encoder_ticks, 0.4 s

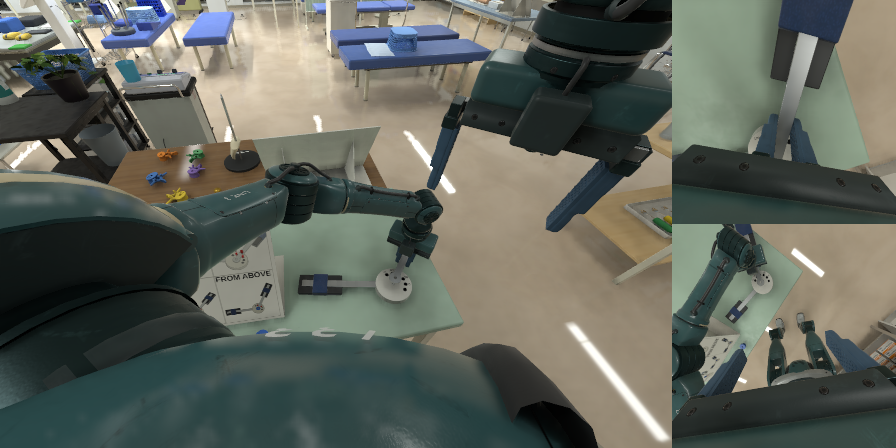R joints 109 14 -77 101 -68 103 -89, 353 4 465, 0 0 -100, 0 -100 0, 110. L joints 64 12 -91 55 72 -71 48, 531 84 46, -1 1 -100, 3 -100 -1, 18. Torso joints 481. Base. Head 31 49. Camera 96 40 647, 56 34 -75, 52 -85 0
3286,2212,1169,3192,1270,3219,1033,110,2777,2179,1008,2668,2871,1238,2593,18,481,0,0,2048,2405,2602

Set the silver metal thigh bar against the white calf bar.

3286,2212,1169,3193,1270,3219,1033,110,2768,2174,1007,2654,2865,1250,2589,0,482,0,0,2048,2404,2601
